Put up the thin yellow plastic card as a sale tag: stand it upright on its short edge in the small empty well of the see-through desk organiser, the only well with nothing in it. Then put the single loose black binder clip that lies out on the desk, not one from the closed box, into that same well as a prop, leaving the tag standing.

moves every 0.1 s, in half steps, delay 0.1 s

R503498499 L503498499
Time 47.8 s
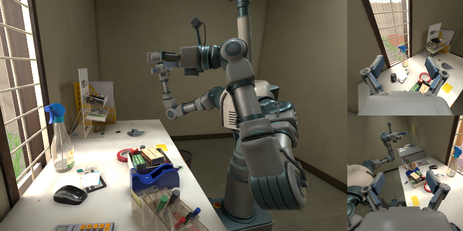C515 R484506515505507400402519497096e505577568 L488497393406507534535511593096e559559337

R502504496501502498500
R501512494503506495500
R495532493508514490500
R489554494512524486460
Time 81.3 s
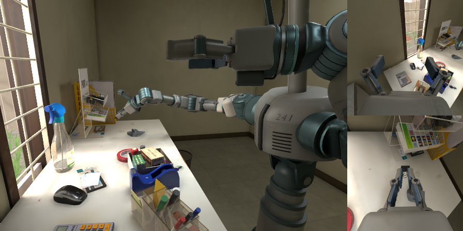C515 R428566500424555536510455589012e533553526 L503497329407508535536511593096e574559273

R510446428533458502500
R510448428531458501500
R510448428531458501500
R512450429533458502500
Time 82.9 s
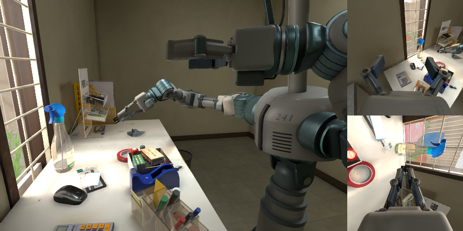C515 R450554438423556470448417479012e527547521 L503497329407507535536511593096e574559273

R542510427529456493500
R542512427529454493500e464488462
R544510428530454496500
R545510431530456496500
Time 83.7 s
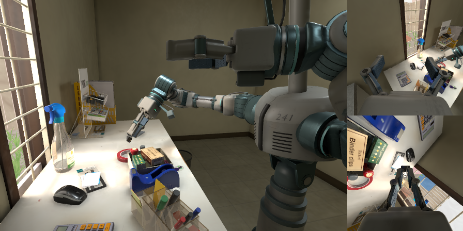C515 R468560407454579458478445420012e511542501 L503497329407508535536511593096e574559273

R542508432530456496500
R544510433531456494500
R544510433529456493500
R544510433528456495500
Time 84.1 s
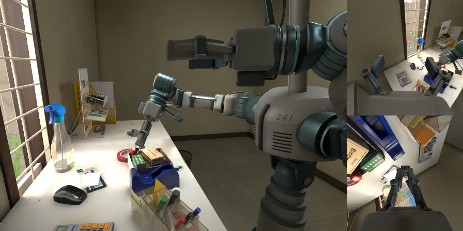C515 R477563392471589465505465406012e504538484 L503497329407507535536511593096e574559273

R542510432530456496500
R541512434530458496500
R538516439528458495500
R533524449525460496500
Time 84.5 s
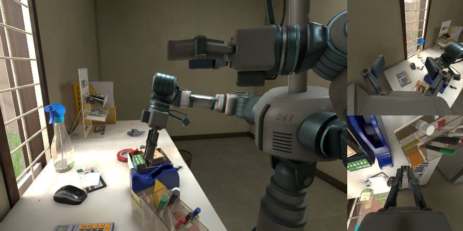C515 R486566377484596478535485408012e500534463 L503497329407507535536511593096e574559273

R521538466523464496500
R510548482520470497500
R503544495513480498500
R500530500507488499500
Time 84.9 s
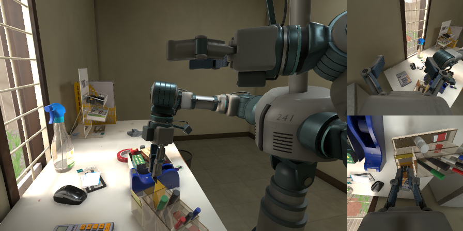C515 R489575370491599492557498418012e500536453 L503497328407507535536511593096e574559273

R500514504503494499500
hold
hold
hold
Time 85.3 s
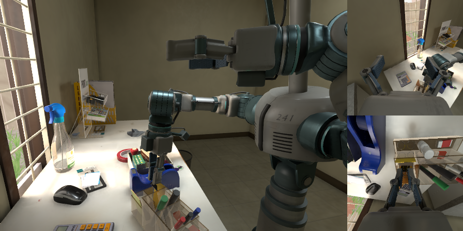C515 R489578370492599494560500420012e500537452 L503497329407507535536511593096e574559273

R502496501
hold
R501496503
R500498504
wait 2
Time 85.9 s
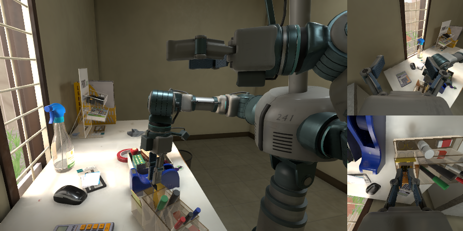C515 R489579370492599493560500420012e500537452 L503497329407507535536511593096e574559273

hold
R504500502
R505508503501498503500
R506520501
R504532500
R500538500
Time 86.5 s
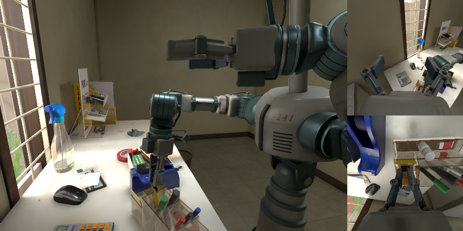C515 R490582370491599494561501421012e500539452 L503497329407507535536511593096e574559273

R497540501
R497534501
R499530502
R502524501
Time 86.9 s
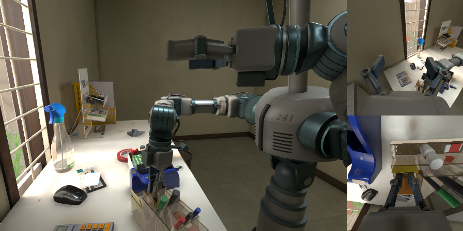C515 R489590370491599494561501421012e500543452 L503497328407507535536511593096e574559273

R502518501
R500514500
R499508502
R501502503
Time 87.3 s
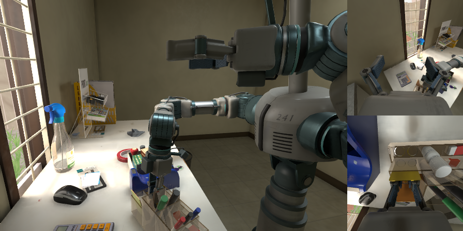C515 R489595369491599494561501421012e500546452 L503497329407507535536511593096e574559273

hold
hold
R502498501500500500510
R502498501500500500506
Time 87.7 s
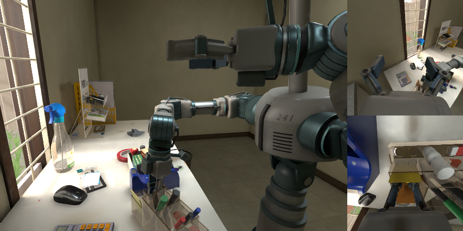C515 R489595369491599494561501421013e500546452 L503497329407507535536511593096e574559273

hold
hold
R501494503
R503486504
R503476504
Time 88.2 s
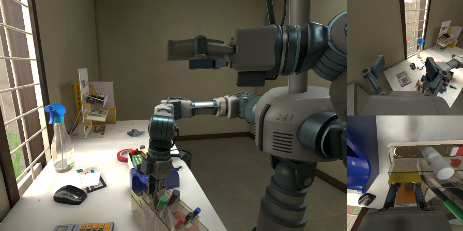C515 R489595369491599494561501421018e500545452 L503497329407507535536511593096e574559273

R504458505
R506442506
R506432506
R510432508
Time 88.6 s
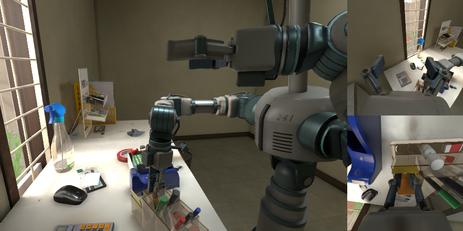C515 R489587370491599494561501421018e500542453 L503497329407507535536511593096e574559273

R518432517495500504500
R530436528490500510500
R548438542484500516500
R560442556480500523500
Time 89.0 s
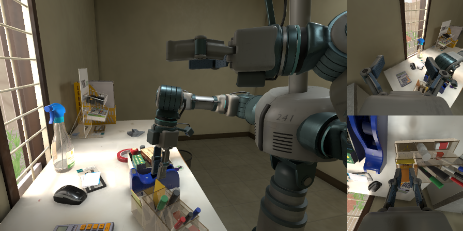C515 R493573373487599490561500421018e500535457 L503497328407507535536510593096e574559273

R566444562478500524500e509474578
R564450558478500522500
R551462544483500518500
R533474527489500512500
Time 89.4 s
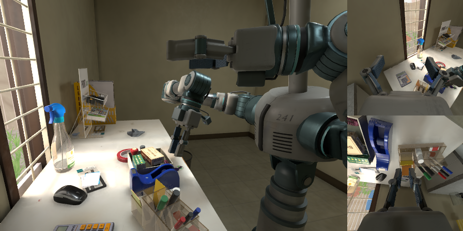C515 R507561386468591473561498421018e502529475 L503497329407507535536511593096e574559273

R516488513
hold
R501498503
hold
